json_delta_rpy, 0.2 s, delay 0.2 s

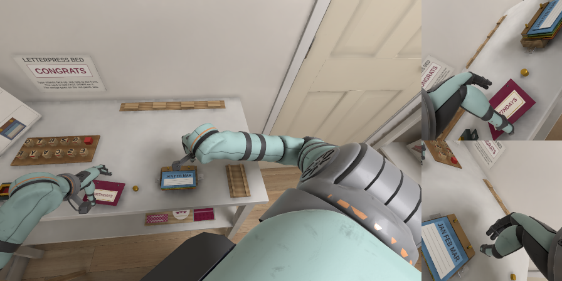R 376 -235 903, 0 0 -100, 96 -29 0, 21, tips 13 23 105, 18 56 105, 4 56 105. L 477 32 852, 0 0 -100, -69 73 0, 81, tips 13 10 103, 18 -89 104, 3 -90 105. Base. Head -40 49. Camera 91 -51 1415, 45 -42 -79, -64 -77 5

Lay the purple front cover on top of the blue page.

{"right": {"position": {"x": -2.9, "y": -7.4, "z": 0.3}, "rotation": {"roll": -0.1, "pitch": 0.1, "yaw": 13.6}, "grip": 0.35}, "left": {"position": {"x": 0.5, "y": 1.0, "z": -10.6}}}
